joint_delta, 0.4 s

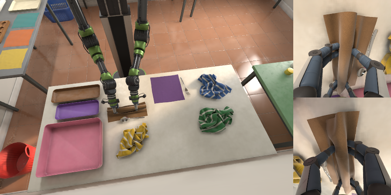R joints -18 13 64 -28 -31 -144, 614 -85 26, 18 0 -98, -98 0 -18, 28, tips 0 -25 146, 12 20 147, -12 20 147. L joints -19 12 65 -29 -31 -143, 605 77 25, 18 0 -98, 98 0 18, 29, tips 0 32 146, 12 -14 148, -12 -15 146. Torso joints 765. Base. Camera 1044 117 1057, -44 5 -90, 13 99 -1

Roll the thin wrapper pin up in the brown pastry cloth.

R500493513519487484485t500513496i500491497m500490497 L500493515521485482485t500488497i500510496m500508497 B500500500
